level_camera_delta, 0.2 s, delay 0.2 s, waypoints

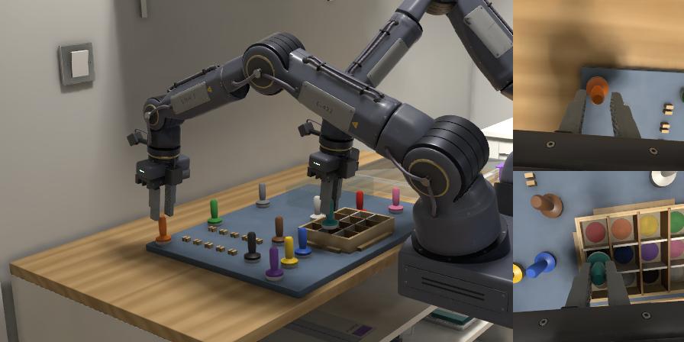R 134 475 1503, -10 99 10, 69 -1 73, 16. L -220 489 1544, -11 99 10, 68 0 73, 28. Base. Camera 575, -1 25 97, 100 4 0

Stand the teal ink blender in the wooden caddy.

R501533499499500500494 L500524500500500500500 B500500500
